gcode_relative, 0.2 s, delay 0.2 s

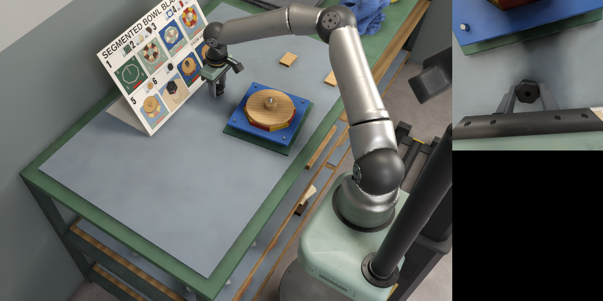R 623 -169 36, 0 0 -100, 2 100 0, 42. Camera -18 739 1162, 34 -50 -80, -84 -55 -1

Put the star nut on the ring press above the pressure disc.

G91 G1 X-14.8 Y0.1 Z30.0 A-0.1 B0.1 C18.5 S32.8
